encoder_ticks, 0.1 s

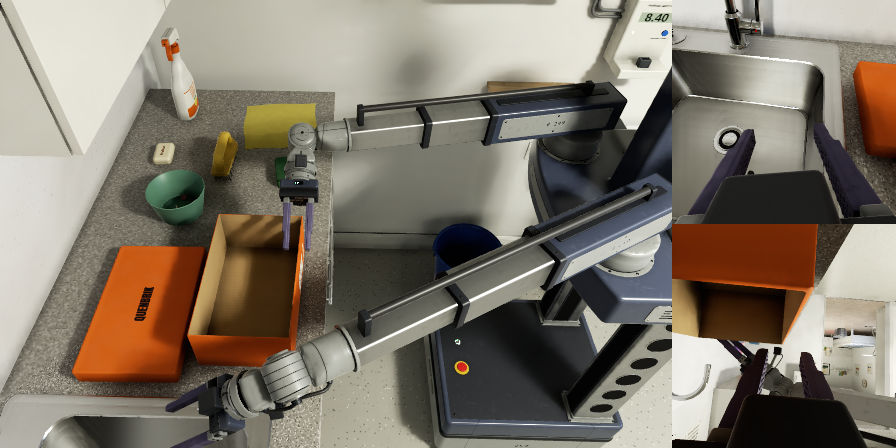R joints -12 128 149 65 -79 95, 713 187 146, 0 91 -42, -100 0 0, 32. L joints 29 172 165 25 -40 -26, 889 554 105, 80 12 -59, 21 -97 8, 60. Torso joints 666. Camera 620 862 945, 1 -68 -74, -100 -2 1
1913,128,149,2788,1148,3131,32,2374,172,165,2336,1589,1752,60,666

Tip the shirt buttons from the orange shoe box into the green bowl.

1949,125,146,2869,1118,3107,32,2374,173,165,2335,1589,1753,60,666
